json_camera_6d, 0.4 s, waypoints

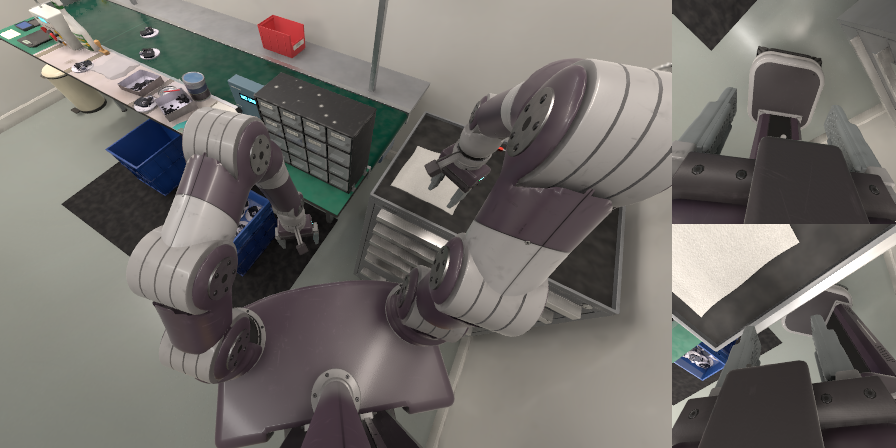R 271 -77 616, 0 47 88, 55 74 -39, 55. L -116 55 790, 0 48 88, 99 -13 7, 94. Base. Camera 930, 0 -47 -88
{"right": {"position": [0.271, -0.077, 0.616], "rotation": [0.833, -0.485, 0.264, 0.553, 0.736, -0.391], "gripper": 0.055}, "left": {"position": [-0.116, 0.055, 0.790], "rotation": [-0.149, -0.870, 0.470, 0.989, -0.132, 0.071], "gripper": 0.094}, "base": [0.000, 0.000, 0.000]}

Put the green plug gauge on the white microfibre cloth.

{"right": {"position": [0.353, -0.065, 0.635], "rotation": [0.990, -0.125, 0.065, 0.141, 0.872, -0.469], "gripper": 0.055}, "left": {"position": [-0.116, 0.055, 0.790], "rotation": [-0.150, -0.869, 0.471, 0.989, -0.132, 0.071], "gripper": 0.094}, "base": [0.000, 0.000, 0.000]}
